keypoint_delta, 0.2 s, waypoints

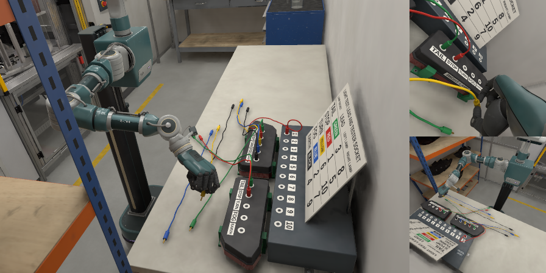R -68 670 697, -7 93 -36, 87 -12 -47, 1, tips 17 36 106, 18 59 108, 7 45 63, -10 43 56, -22 42 51. Base. Camera 788, -5 55 83, 100 10 0

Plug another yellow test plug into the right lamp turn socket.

R539453472535514550525515550t503517489i504484489m500500500r500500500l501500500 B500500500
